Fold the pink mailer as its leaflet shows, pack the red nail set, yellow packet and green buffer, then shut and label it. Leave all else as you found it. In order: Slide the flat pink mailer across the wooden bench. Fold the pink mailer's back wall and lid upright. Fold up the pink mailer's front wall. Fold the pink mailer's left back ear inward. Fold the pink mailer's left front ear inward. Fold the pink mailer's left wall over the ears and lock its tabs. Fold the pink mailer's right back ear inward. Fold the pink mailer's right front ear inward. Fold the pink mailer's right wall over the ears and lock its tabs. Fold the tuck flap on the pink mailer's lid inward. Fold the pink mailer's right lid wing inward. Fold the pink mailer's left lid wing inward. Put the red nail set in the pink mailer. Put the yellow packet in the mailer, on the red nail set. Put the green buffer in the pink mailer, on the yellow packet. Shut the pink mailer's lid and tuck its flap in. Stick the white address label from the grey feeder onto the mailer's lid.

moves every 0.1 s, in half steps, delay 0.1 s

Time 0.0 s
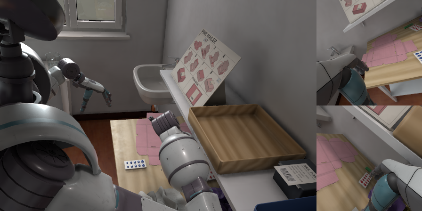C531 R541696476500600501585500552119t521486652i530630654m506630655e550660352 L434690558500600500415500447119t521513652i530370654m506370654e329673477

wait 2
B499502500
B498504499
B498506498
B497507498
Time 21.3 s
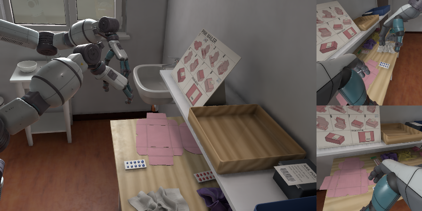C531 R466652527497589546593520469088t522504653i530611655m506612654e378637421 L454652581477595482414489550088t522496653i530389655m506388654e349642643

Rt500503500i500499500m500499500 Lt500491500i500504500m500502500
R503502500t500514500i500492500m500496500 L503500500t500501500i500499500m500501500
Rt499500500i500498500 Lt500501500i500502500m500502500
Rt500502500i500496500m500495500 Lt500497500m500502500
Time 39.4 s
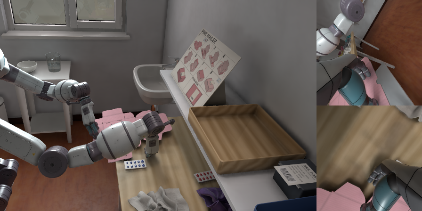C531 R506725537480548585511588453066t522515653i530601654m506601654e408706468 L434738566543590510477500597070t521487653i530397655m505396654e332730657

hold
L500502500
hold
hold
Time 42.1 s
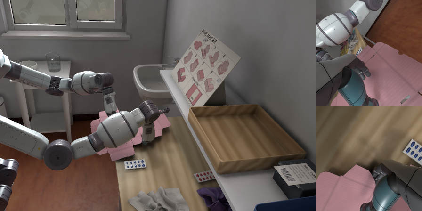C531 R501724560479548585511588453066t522515653i530601654m506601654e408708481 L462729583536593508477500597070t521487653i529397655m505396654e349718655

L504546505500498500500
R497498500499498496500 L498542501
R488490497503488478500 L498538501i501500500
R476484495510476460500
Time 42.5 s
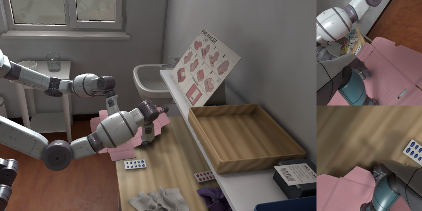C531 R500724560479549585515587453068t522515653i530601654m506606655e408708481 L462734583537593507477502597070t521487653i527397654m505396654e347720655

R468480491513470450500m500494499e457556432
R466482491513470448500m500493499e454554429 Li503500501
R461484492514470449500m500493499 Lt501500500i504500501
R458486491513470450500m500493499 Lt502500500
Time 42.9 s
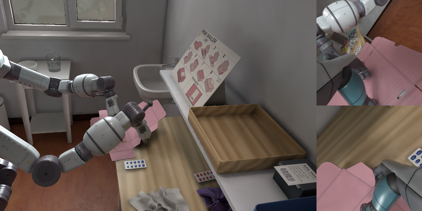C531 R492719557480549585560575471068t522515653i530602654m506604655e397722464 L462734583537593507476502597070t520487653i528397654m505396654e347721655

R457492490513470450500 Li504500501
R456500491513470450500i500499500m499493499 Li505500501
R457508490514468449500m499493500
R458516491514468449500i501498501 Lt501499501i505499501
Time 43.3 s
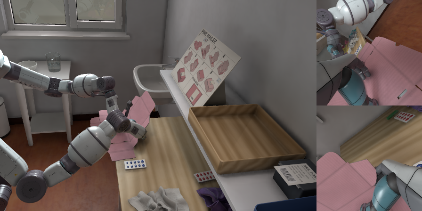C531 R484717555480550585586551490067t522515653i529602654m507602654e388729455 L462733584537593506476503597071t521488653i529397654m505396654e346721655

R461524494514468452500m499494500 L500530500
R465528494514470452500
R473532490514470449500i500499500
R478536491514470449500m499497499
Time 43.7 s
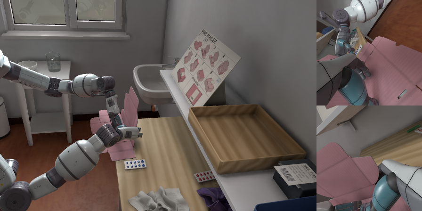C531 R475721553480549585598515515065t522515653i530600655m506599655e374738446 L462733584537593507475503597070t522487654i530397655m505396654e346721655

R488536494510470450500 Lt501500500
R496536495507470450500i500500499
R508532494504470452500i500500499m500499500
R515528494502472456500i499500499
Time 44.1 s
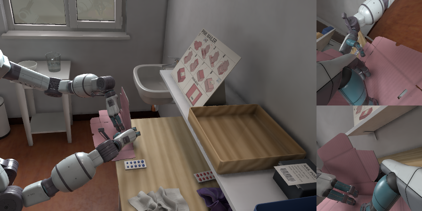C531 R473728550480552583588472539064t522515653i530602654m505597654e366743444 L462733584537593507475503597070t522487654i530397655m505396654e346721655

R515528496501482472500m501503501
R507536500500492490500m501504500
R503540500i500499500
R502544503t496498501m500502500 Lt500500499i505499500
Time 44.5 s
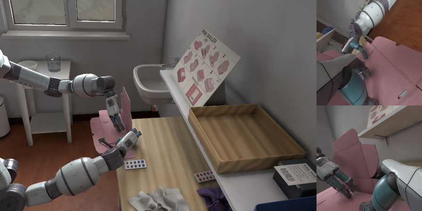C531 R475732549480554582580461546063t528518653i529603654m506601654e367743446 L462733584537592507475503597070t522487654i530397655m505396654e346721655

R500538507t492496501i500497501
R498532511t487493501i500495501
Rt485491500
Rt483489500i501493500
Rt481488500i501492500 Li505498501
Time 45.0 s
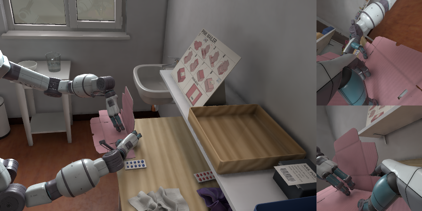C531 R475734548479554581580462546062t532521653i529605655m506602654e367743446 L462733584538592507475503597071t521488653i530397654m505396654e346721655

R498532514t479487500 Lt501500501
R498534514t476486499i501492499
R497536512t474486498
Rt473485498
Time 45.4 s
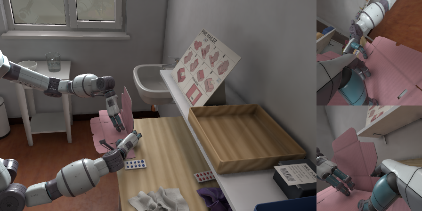C531 R475733548479554581580462546061t531520653i530601655m506602654e368743446 L462733584538592507475503597070t521487653i530397654m505396654e346721655

Rt471484498
Rt470483497i500495500
Rt468482496 L497526500
Rt467481495 L488504501505496504500i504499501
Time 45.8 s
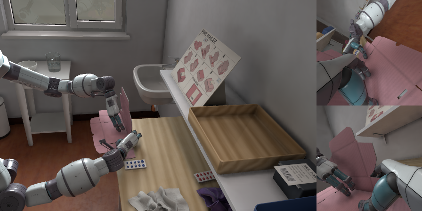C531 R475733548478554581581463546060t529520653i530600654m506602654e368743446 L462733584538592507475503597070t521487653i530397655m505396654e346721655

Rt466480495 L474482499507490502500i504499501
R498538511t464480494 L452470486508490494500t499500500
R497536510t475484498 L431474472508492484500t499500500i497501500
R496534511t488496500m500498500 L412490456508496477500i496501499
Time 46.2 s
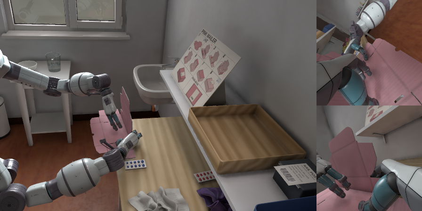C531 R475733549478553582581464546062t528518653i530599654m506602654e368743446 L454728582540591513469500595071t522487654i534395656m505396654e341722659

R497536510500500490500t493503500i500494500m500497500 L402500446510500473500
R497534510t493507499i500491499m500496499 L397504440512502469500i499501499
Rt491502500i500493500m500498500 L398506441510500467500e425550494
Rt489502500i500491499m500497500 L402508443509500468500e425554484
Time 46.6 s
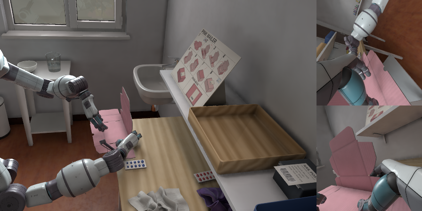C531 R475734548478554581580463546058t533521653i530600655m506599654e367743446 L436727572556581519468500595071t521487654i530397655m505396654e329728661

R498528511t488499500i500493499 L412518446509500468500
R497530510t488497501i500494500m500499500 L448546451512500466500
R498532511t488496501m500501500 L484574455512500463500
R498534511t488494501i500495500 L502590459512500463500
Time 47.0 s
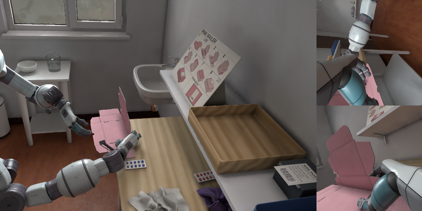C531 R475734549479554581580461546054t534523652i530599654m506596654e367744447 L419731560574562525467500595070t521487654i530397654m505396654e313740655

R498534511i500495500 L508590464511502464500
Rt486493501 L524568479510502473500
R498532514i499496500 L542540499506500485500
R498534514 L553514510
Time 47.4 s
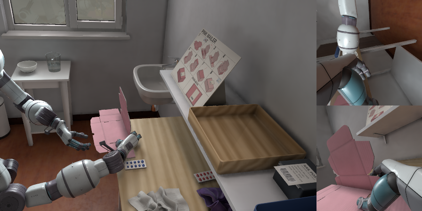C531 R475735548479554582580461546054t536524652i530600655m506597654e367744447 L422747553587539530468500595070t521487654i530397654m505396654e298751645

Rt485492501m500501500 L548494514
R497534512 L527466510498502504500
R495534514 L506446505498502507500
L511436504496500511500
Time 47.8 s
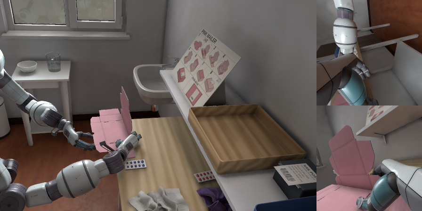C531 R475735548478554582580462546055t538524652i530601655m506598654e367744447 L429742555587539529468500595070t521487654i530397654m506397654e306748648

L526438508495500514500
R497534512 L542446513495500514500
L556456518494500512500
L567468522494498512500
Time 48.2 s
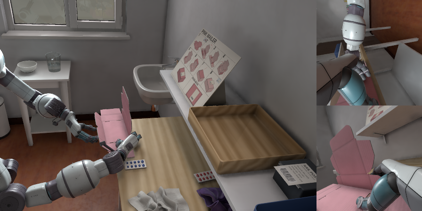C531 R475736549479553582580462546054t539525652i529601655m506598654e367744447 L434731557583548528469499595069t521487654i530397654m507398654e320741650

L571480524494498512500m498498500
L566490521496498511500
R497534510 L554498519496498508500m498498501
L541504514498500507500
